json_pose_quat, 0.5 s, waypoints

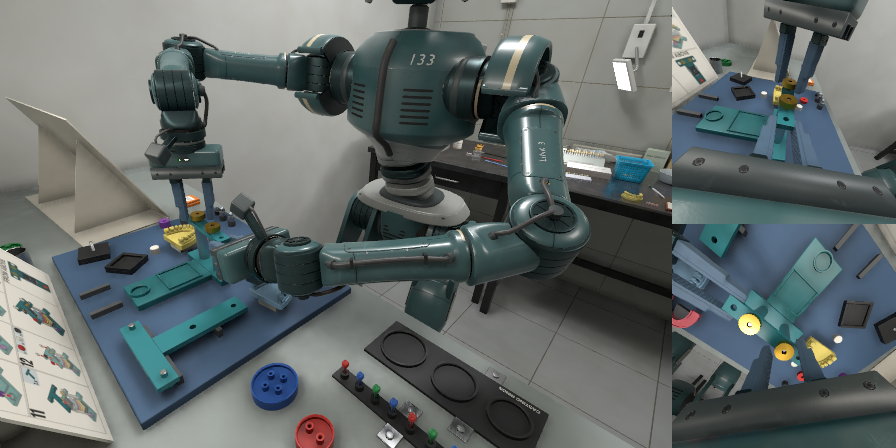R 454 -192 974, 0 0 -100, 72 -69 0, 34. L 465 -104 945, -13 -96 -26, -99 13 0, 22. Base. Camera 759 342 1249, -72 -52 -46, -60 80 3
{"right": {"position": [0.454, -0.192, 0.974], "rotation": [0.002, -0.919, -0.394, 0.000], "gripper": 0.034}, "left": {"position": [0.465, -0.104, 0.945], "rotation": [0.456, 0.523, -0.598, 0.400], "gripper": 0.022}, "base": [0.000, 0.000, 0.000]}

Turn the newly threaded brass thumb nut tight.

{"right": {"rotation": [0.002, -0.919, -0.393, 0.001], "gripper": 0.002}, "left": {"rotation": [0.455, 0.523, -0.598, 0.401], "gripper": 0.000}}
